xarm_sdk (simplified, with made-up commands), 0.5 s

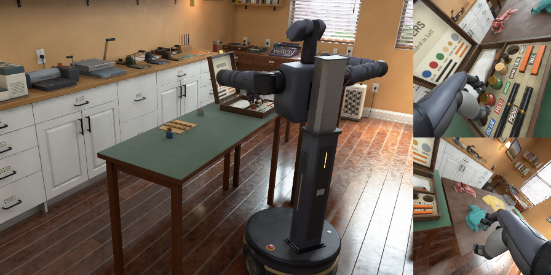R 520 -399 983, 17 -3 -98, 97 -16 18, 39, tips 15 20 124, 24 74 126, 7 74 125, -10 40 66, -21 39 59. L 584 -38 848, 1 0 -100, -100 0 -1, 37, tips 15 -21 125, 24 -72 126, 6 -73 126, -10 -40 66, -22 -39 59. Base. Camera -1413 1160 1510, 85 -37 -37, -39 -92 3
right.set_servo_cartesian([520.0, -398.7, 983.0, 169.9, 0.0, 80.6])
right.set_gripper_position(348)
right.move_thumb(14.8, 19.6, 124.3)
right.move_index(24.0, 74.0, 125.6)
right.move_middle(6.5, 74.0, 125.3)
right.move_ring(-10.3, 40.1, 65.8)
right.move_little(-21.4, 39.2, 59.2)
left.set_servo_cartesian([584.5, -37.8, 848.1, -179.2, 0.1, -89.8])
left.set_gripper_position(325)
left.move_thumb(15.0, -21.0, 124.7)
left.move_index(23.9, -72.5, 125.7)
left.move_middle(6.0, -72.8, 126.0)
left.move_ring(-9.9, -39.9, 66.4)
left.move_little(-21.6, -39.0, 59.3)
base.move(0.0, 0.0, 0.0)

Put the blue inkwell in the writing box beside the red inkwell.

right.set_servo_cartesian([519.7, -398.6, 982.9, 169.9, 0.0, 80.6])
right.set_gripper_position(347)
right.move_thumb(15.0, 19.5, 124.3)
right.move_index(23.9, 73.6, 125.6)
right.move_middle(6.5, 73.6, 125.2)
right.move_ring(-10.4, 40.1, 65.7)
right.move_little(-21.6, 39.5, 58.6)
left.set_servo_cartesian([582.1, -31.2, 879.2, -179.4, 0.1, -89.5])
left.set_gripper_position(337)
left.move_thumb(15.0, -20.0, 124.7)
left.move_index(23.9, -73.5, 125.8)
left.move_middle(6.0, -72.9, 125.9)
left.move_ring(-10.0, -40.2, 66.2)
left.move_little(-21.4, -39.0, 59.5)
